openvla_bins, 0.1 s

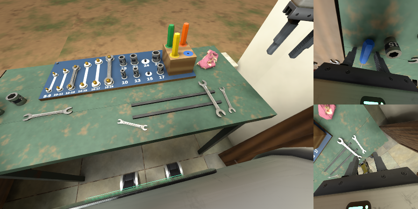R 339 -144 312, 0 57 82, 95 26 -18, 43. L -636 70 406, 8 83 55, 98 -18 12, 52. Base. Head -12 55. Camera 389, 0 -57 -82

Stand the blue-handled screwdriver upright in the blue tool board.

128 128 128 128 128 128 101 128 128 128 128 128 128 120 128 128 128 128 128
